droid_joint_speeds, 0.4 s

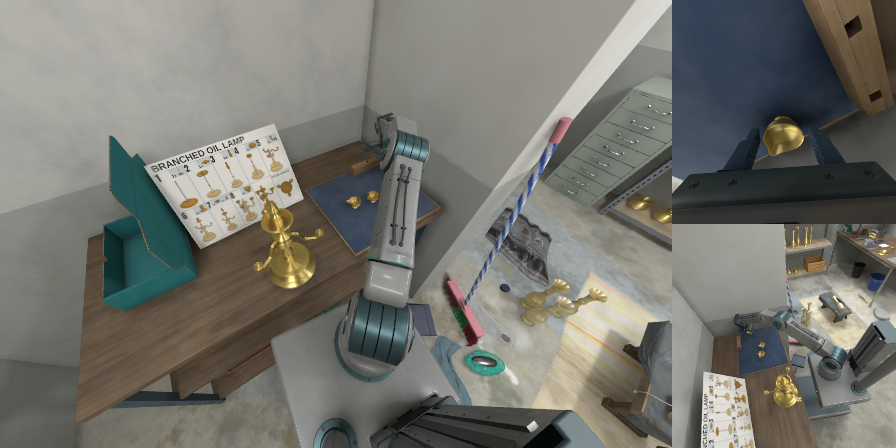R joints 40 64 15 51 -33 67 94, 611 -443 38, -11 -26 -96, 91 -41 1, 62. Torso joints 493. Base. Head -25 52. Camera -8 118 678, 56 -26 -79, -42 -91 0

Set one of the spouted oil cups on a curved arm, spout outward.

[0.00, 0.00, 0.00, 0.00, 0.00, 0.00, 0.00, 0.68, 0.000, 0.000, 0.000, 0.000, 0.00, 0.00]
